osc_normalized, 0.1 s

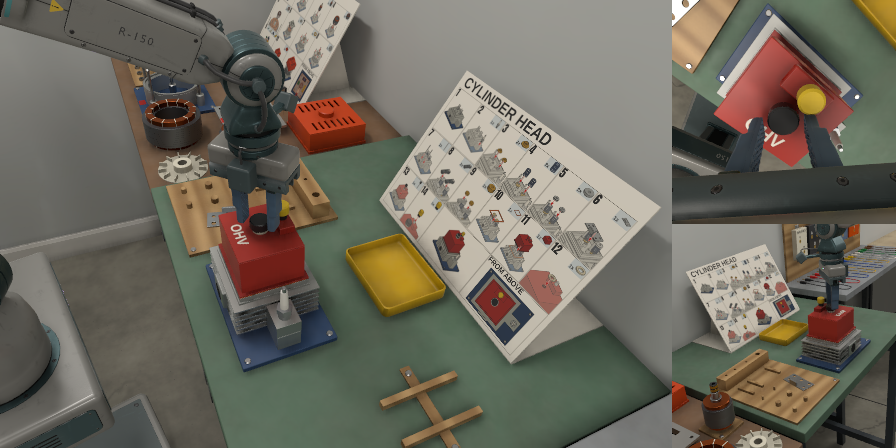R 440 -102 974, 0 0 -100, 57 -82 0, 37. Base. Camera 188 -606 1454, 46 59 -66, 81 -58 5

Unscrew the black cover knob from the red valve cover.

[-0.002, 0.007, 0.000, 0.005, -0.005, -0.319, 0.26, 0.000, 0.000, 0.000]
